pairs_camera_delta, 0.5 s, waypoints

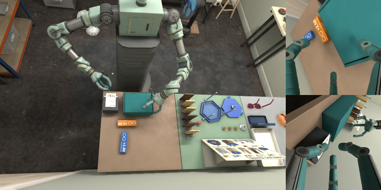R -271 -60 1277, 72 67 19, 35 -11 -93, 27, tips 0 -21 146, 19 11 147, -19 10 147. L 47 87 1231, -62 54 57, -8 -77 64, 116, tips 0 66 146, 57 -33 147, -57 -33 146. Base. Camera 1304, 14 -37 -92

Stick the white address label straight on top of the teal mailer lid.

R: position x=-5 y=+17 z=+27 rotation rx=-3.4 ry=-2.7 rz=-1.4 grip=-1 thumb thumb_x=+0 thumb_y=+1 thumb_z=+0 index index_x=+0 index_y=+0 index_z=-1 middle middle_x=+0 middle_y=+0 middle_z=+0 | L: position x=+0 y=+0 z=+0 rotation rx=+0.3 ry=-0.1 rz=+0.0 grip=+1 thumb thumb_x=+0 thumb_y=+0 thumb_z=+0 index index_x=+0 index_y=+0 index_z=+0 middle middle_x=+0 middle_y=+0 middle_z=+0 | base forward=+0 left=+1 turn_left=+0.0
